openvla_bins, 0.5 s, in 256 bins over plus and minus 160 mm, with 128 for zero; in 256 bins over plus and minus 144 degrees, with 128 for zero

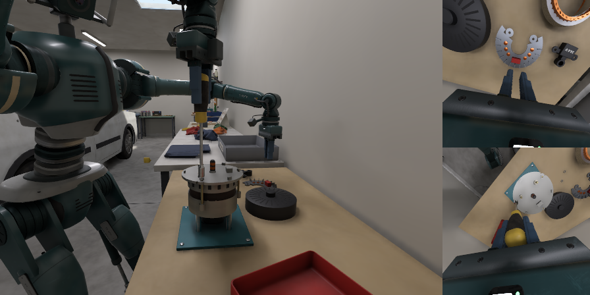R -44 -107 472, -1 98 20, 42 -18 89, 29. L 187 31 858, -1 98 19, -23 -19 95, 15. Base. Camera 327, 0 -98 -19

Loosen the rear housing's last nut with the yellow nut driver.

127 129 128 127 180 139 0 128 128 128 128 128 128 35 128 128 128
